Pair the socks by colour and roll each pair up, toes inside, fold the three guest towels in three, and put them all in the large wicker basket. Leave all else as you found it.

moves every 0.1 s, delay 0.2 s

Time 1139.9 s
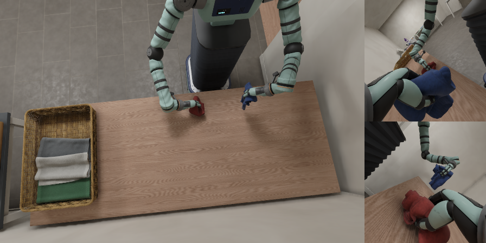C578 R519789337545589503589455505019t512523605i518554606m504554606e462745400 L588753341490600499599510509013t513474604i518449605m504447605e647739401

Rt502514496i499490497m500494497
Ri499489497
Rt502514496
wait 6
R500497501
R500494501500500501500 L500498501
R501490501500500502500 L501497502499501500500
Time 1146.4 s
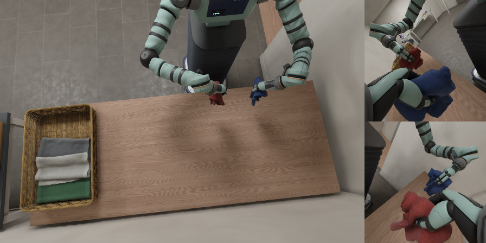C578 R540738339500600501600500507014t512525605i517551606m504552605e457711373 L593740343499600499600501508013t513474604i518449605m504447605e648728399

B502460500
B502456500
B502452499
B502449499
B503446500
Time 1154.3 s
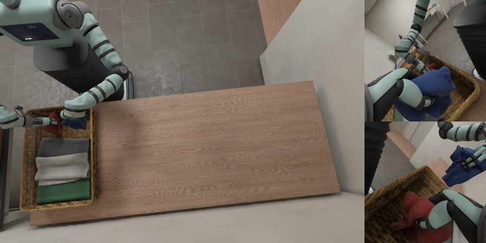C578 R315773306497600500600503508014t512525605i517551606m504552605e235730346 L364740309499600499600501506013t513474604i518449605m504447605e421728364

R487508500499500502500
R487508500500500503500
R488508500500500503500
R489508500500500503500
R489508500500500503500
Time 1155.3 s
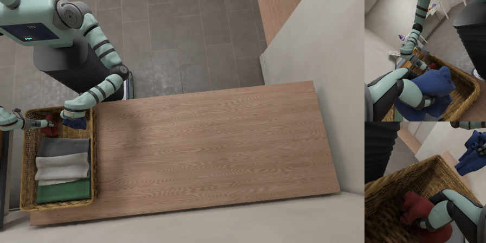C578 R302783305489599499599511508014t512525605i517551606m504552605e230731350 L364740309499600499600501506013t513474604i518449605m504447605e421728364

R498505501499500504500
R501503501499500504500
R502502501500500504500m500496499
hold
R500500501
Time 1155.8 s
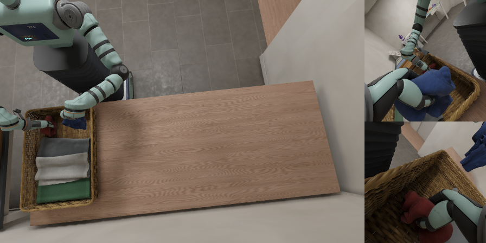C578 R300786305482598498598518508014t512525605i517550606m504551605e232731349 L364740309500600499600501506013t513474604i518449605m504447605e421728364

hold
hold
hold
hold
Rm500496499
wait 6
R501499501
R502499501t501512497i500493498m500497499
R503499501t501510497i500496498m500498499
R504499501t501505499i500500499m500501500
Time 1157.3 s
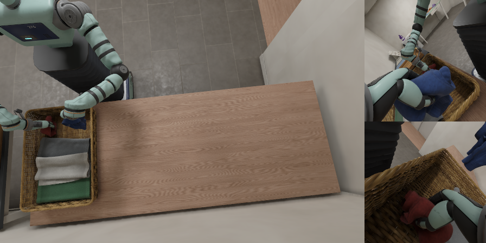C578 R301786305481598498598519509013t512524605i517550605m503551605e232731348 L364740309500600499600501506013t513474604i518449605m504447605e421728364

R504498501t501498499i500507500m500507500
R504498500t501501499i500504500m500504500
R504498500t500496499i500508500m500509500
R504498501t500499500i500504500m500505501
R504498501499501499500t500493500i500510500m500510500
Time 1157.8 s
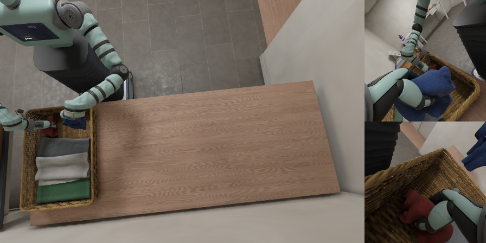C578 R303786304481598499598519509022t513521604i518556605m503556605e234731347 L364740309499600499600501506013t513474604i518449605m504447605e421728364

R505499501t500496500i500504500m500504500
R505499502500500499500t500491500i500506500m500506500
R505499502t500494500i500501500m500501500
R505499501500500499500t501490499i500506500m500506500
R505498501500500498500t500498500i500502500m500502500
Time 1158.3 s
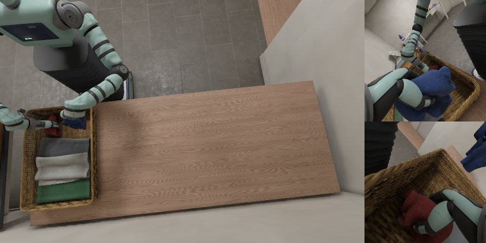C578 R306786305482598498598518508040t512512605i518565605m503565605e235731347 L364740309500600499600501506013t513474604i518449605m504447605e421728364

R505498501500500498500t500495500i500507500m500507500
R505499501500500498500t500499500i500504500m500503500
R504499501500500498500t500494500i500509500m500508500
R503499502500500498500t500499500i500502500m500502500
R501498502500500498500t500494500i500506500m500507500
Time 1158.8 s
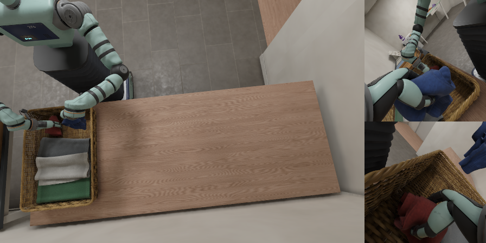C578 R309786305485599499599515508053t513506604i518572605m503572605e236732347 L364740309499600499600501506013t513474604i518449605m504447605e421728364

R500497501500500498500t500498500i500502500m500502500
R498494501500500497500t500493500i500507500m500507500
R497491501500500497500t500498500i500502500m500502500
R496488501500500498500t500493500i500507500m500507500
R496485501500500498500t500498500i500502500m500503500
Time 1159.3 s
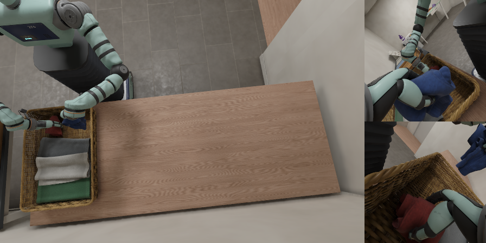C578 R309784305490599499599510508068t513499604i518579606m503579605e235732348 L364740309499600499600501506013t513474604i518449605m504447605e421728364

R497483501t500493499i500507499m500508499
R498481501t500497500i500502500m500503500
R499479501500500499500t500495499i500505499m500505500
R499478501
R497478501
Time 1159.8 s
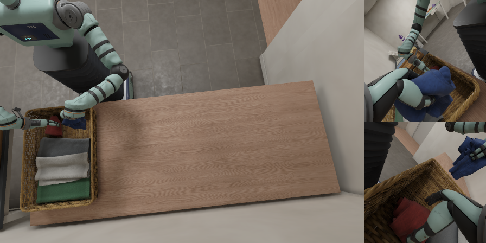C578 R307775305493600499599508508081t512492604i518586605m503586605e231728347 L364740309499600499600501506013t513474604i518449605m504447605e421728364

R496478501501500499500
R494478501501500498500
R492478502500500498500
R488477502500500498500
R485477501500500498500
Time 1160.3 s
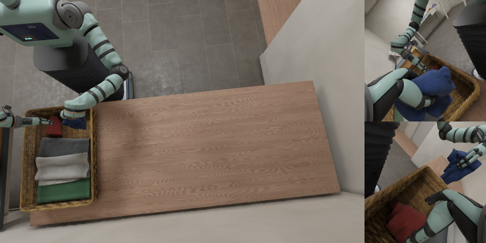C578 R305763305495600499600505508081t512491603i518586605m503588605e227722346 L364740309499600499600501506013t513474604i518449605m504447605e421728364

R482477501500500497500
R480477501501500497500
R478476502501499497500e486492507
R477476502500500497500
R480481502500500497500
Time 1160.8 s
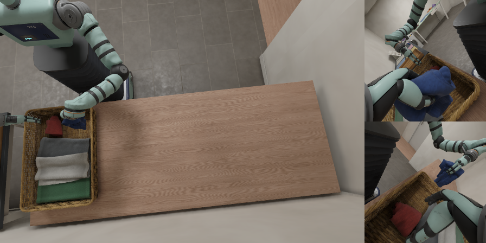C578 R295751305500600500600500508081t512491603i518586605m503588605e218717349 L364740309499600499600501506013t513474604i518449605m504447605e421728364

R486486501
R493492501501500499500
hold
hold
hold
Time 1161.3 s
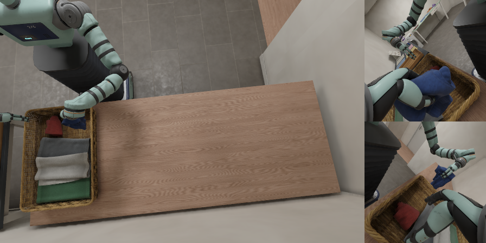C578 R288745305504600500600496508081t512491603i518586605m503588605e214714352 L364740309500600499600501506013t513474604i518449605m504447605e421728364

L495503501
L488509501
L482514500500499500500
L480518500
L481520500500499500500
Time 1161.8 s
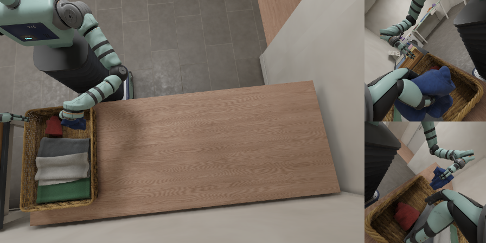C578 R288745305504600500600496508081t512491603i518586605m503588605e214714352 L359744308500600499600500507013t513474604i518449605m504447605e417731363

L484520500500499500500
L490519501
L495520501e490514505
L499521501e490515507
L500522501500500501500
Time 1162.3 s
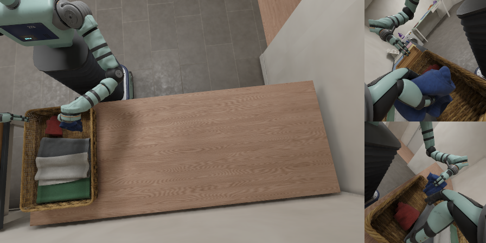C578 R288745305504600500600496508081t512491603i518586605m503588605e214714352 L352756308500600500600500508013t513474604i518449605m504447605e411738365

L500520501500500502500
R500499501 L500519501
L500517500499500502500
L498515500
L495512501500500502500
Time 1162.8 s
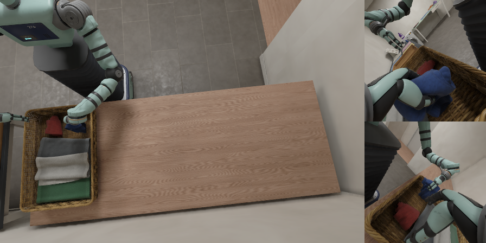C578 R288745305504600500600496508081t512491603i518586605m503588605e214714352 L351768308497600500600503508013t513474604i518449605m504447605e407745369

L492510501500499503500
L490509500499500503500
L488508500499500503500
L488508500
L488508501500500502500
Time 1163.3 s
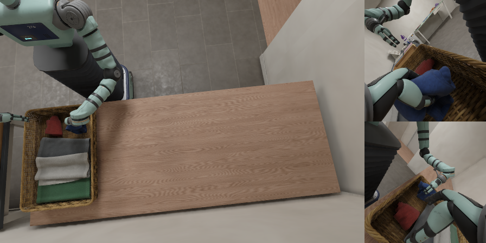C578 R288745305504600500600496508081t512491603i518586605m503588605e214714352 L346775307492600499599508508013t513474604i518449605m504447605e403748371

L489508501500500503500
L489508500499500503500
L489507500499500503500
L489506500500500503500
L489505500500500502500
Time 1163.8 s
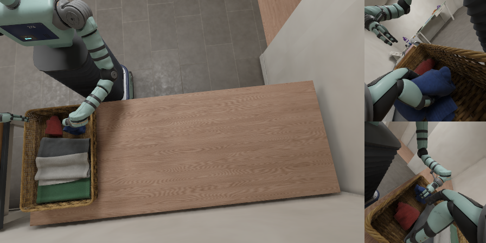C578 R288745305504600500600496508081t512491603i518586605m503588605e214714352 L339780307487599499599513508013t513474604i518449605m504447605e398751372

L489504500499500502500
L490503500499500502500
L492503501500500502500e489503501
L496504501500500503500
L499504501499500504500
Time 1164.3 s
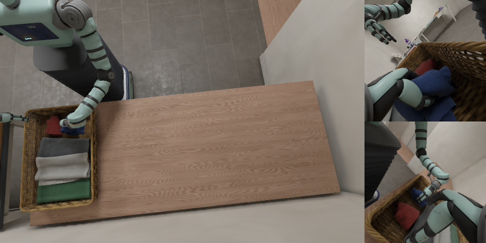C578 R288745305504600500600496508081t512491603i518586605m503588605e214714352 L333783306484599499598516508013t513474604i518449605m504447605e393752372

L501504501499500504500
L503503501499500503500e504500501
L502500501500499502500e505498499
hold
hold
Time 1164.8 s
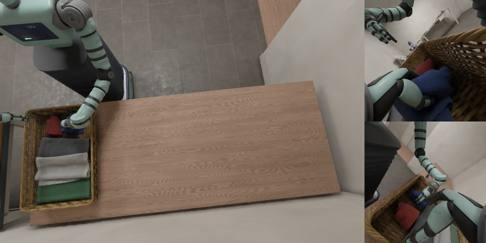C578 R288745305504600500600496508081t512491603i518586605m503588605e214714352 L333786306478598498597522509013t513474604i518449605m504447605e393753373

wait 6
L501499501
L502499501
L503498501500501499500
L504497501500501498500t500492498i500505499m500503499
L505497500500500497500t500498500i500499500m500499500
L505498500500500497500t500504500i500495500m500496500
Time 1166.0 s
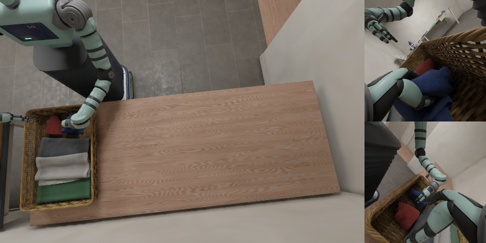C578 R288745305504600500600496508081t512491603i518586605m503588605e214714352 L334785306479598498597521508013t513474604i518449605m504447605e394753373

L505498501500500497500t500502500i500497500m500498500
L506498501500500497500t499508499i500492499m500493499
L506497501500500497500t499503499i500497499m500498499
L505497501500500496500t500508499i499492499m499492499
L505498501500500496500t500505500i500497500m500497500
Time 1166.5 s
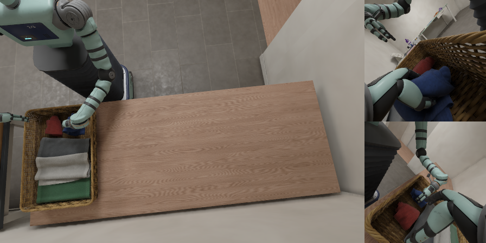C578 R288745305504600500600496508081t512491603i518586605m503588605e214714352 L337785306485599499598515508026t513480604i518441605m504441605e395751372

L506498502500500496500t500507500i500493500m500493500
L506497502500500496500t500502501i500497501m500497501
L506497501501500495500t500506500i500493500m500493500
L506498501501500495500t500502500i500498500m500498500
L506498501500500495500t500507500i500494500m500493500
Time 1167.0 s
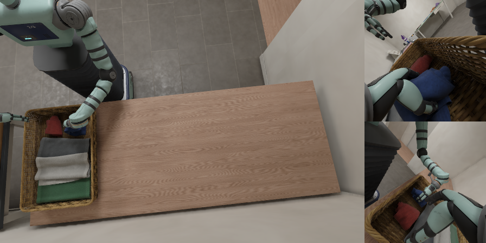C578 R288745305504600500600496508081t512491603i518586605m503588605e214714352 L340784306493600499599507508041t512487604i518434605m503434605e397750371

L506497501500500495500t500502500i500499500m500498500
L507497502500500495500t500507500i500494500m500493500
L507497502500500495500t500502500i500498500m500499500
L506496501501500494500t500507500i500493500m500494500
L506496501501500494500t500502500i500498500m500499500
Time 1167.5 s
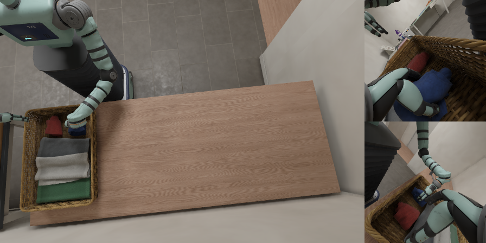C578 R288745305504600500600496508081t512491603i518586605m503588605e214714352 L344784306503600500600497508054t512494604i518428605m503427605e399748370

L504496502500500496500t500507500i500493500m500493500
L501495501500500498500t500502500i500498500m500498500
L498491501500501498500t500507500i500493500m500493500
L495487501t501502500i500498500m500497500
L494485501500500499500t501507500i500493500m500492500
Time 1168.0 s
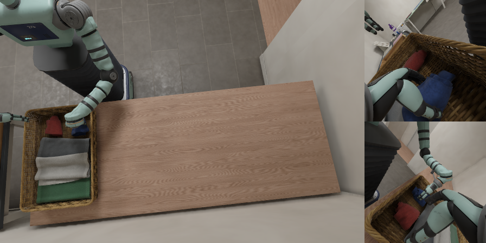C578 R288745305504600500600496508081t512491603i518586605m503588605e214714352 L346782306511599501599489508066t512500604i518421605m503421606e400746367

L495484501t500503500i500498500m500497500
L497483501t500507499i500494499m500493500
L498482501500500501500t500503499i500498499m500497499
L499480501t500504499i500495499m500496500
L500478501500500501500
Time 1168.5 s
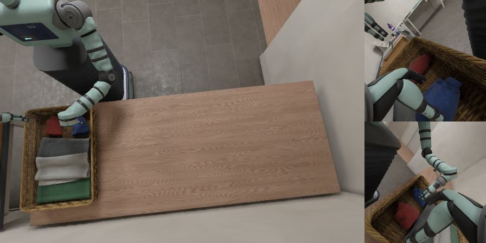C578 R288745305504600500600496508081t512491603i518586605m503588605e214714352 L343774306512599500599488508081t513508604i518415606m503413606e401743364

L500478501500500501500m500498500e501494494
L501477502500500502500e501494495
L504476502500500502500
L508475502500500502500
L511475503500500503500
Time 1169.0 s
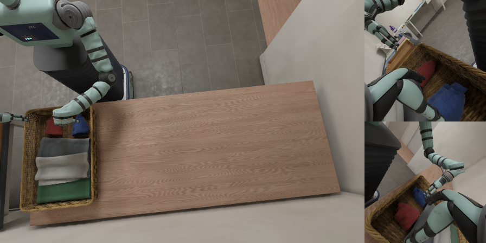C578 R288745305504600500600496508081t512491603i518586605m503588605e214714352 L343762306510600500599490508081t513511603i518412605m503410605e403738361

L513475503500500504500
L516474504500500504500
L518473504500500504500
L515478504500500504500
L511484503500500503500
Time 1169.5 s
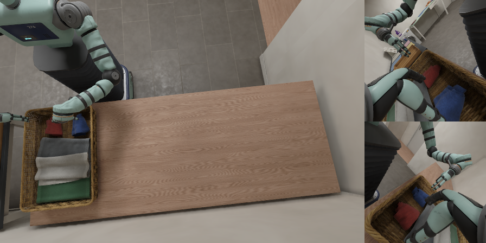C578 R288745305504600500600496508081t512491603i518586605m503588605e214714352 L350749308503600500600497508081t513511603i518413605m503410605e412732361

L506491502
hold
hold
hold
B497500500
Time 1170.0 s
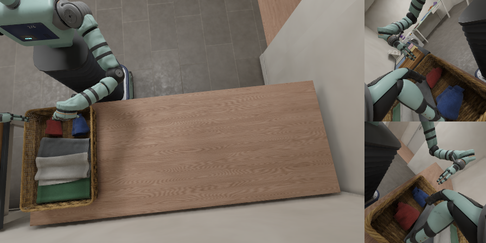C578 R288745305504600500600496508081t512491603i518586605m503588605e214714352 L353743308500600500600500508081t513511603i518413605m503410605e414731361

B488500500
B475500500
B462500500
L500495508 B452500500
B444500500
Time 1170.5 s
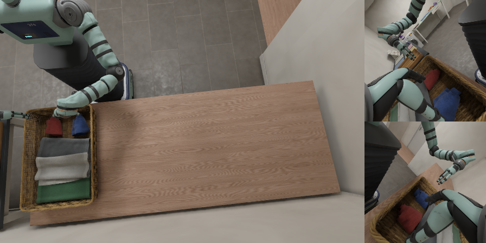C578 R287745314504600501600496508081t512491603i518586605m503588605e212714363 L352744317500600500600500508081t513511603i518413605m503410605e414731372

B440500500
B439500500
B441500499
B446500499
B453500500
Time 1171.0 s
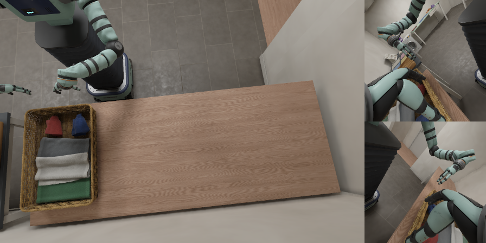C578 R284745348504600500600496508081t512491603i518586605m503588605e210714395 L349743351500600500600500508081t513511603i518413605m503410605e410731404

B464500500
B476500500
B489500500
L501501496
hold
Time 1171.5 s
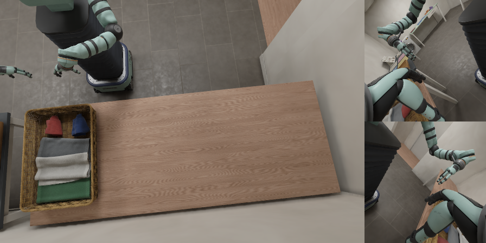C578 R282744367504600500600496508081t512491603i518586605m503588605e209714412 L348743370500600499600500508081t513511603i518413605m503410605e409731421

hold
hold
hold
hold
hold
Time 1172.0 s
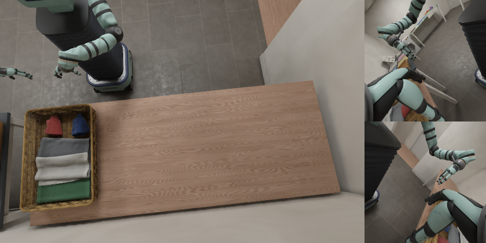C578 R283745365504600500600496508081t512491603i518586605m503588605e208714412 L348743368500600500600500508081t513511603i518413605m503410605e409731421

hold
hold
hold
hold
hold
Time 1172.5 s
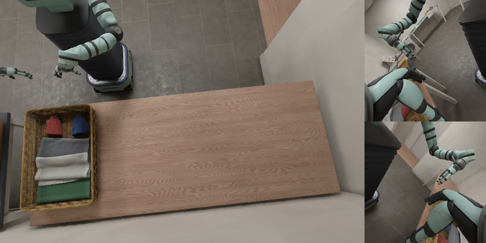C578 R283745365504600500600496508081t512491603i518586605m503588605e208714412 L348743368500600500600500508081t513511603i518413605m503410605e409731421

hold
hold
hold
hold
hold
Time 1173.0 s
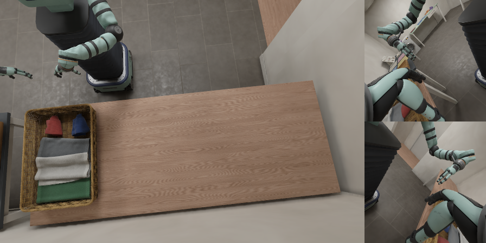C578 R283745365504600500600496508081t512491603i518586605m503588605e208714412 L348743368500600500600500508081t513511603i518413605m503410605e409731421

hold
hold
hold
hold
hold
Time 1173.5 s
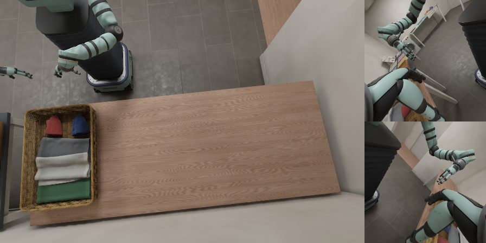C578 R283745365504600500600496508081t512491603i518586605m503588605e208714412 L348743368500600500600500508081t513511603i518413605m503410605e409731421

hold
hold
hold
hold
hold
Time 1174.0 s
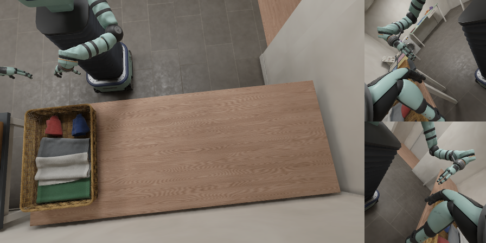C578 R283745365504600500600496508081t512491603i518586605m503588605e208714412 L348743368500600500600500508081t513511603i518413605m503410605e409731421

done
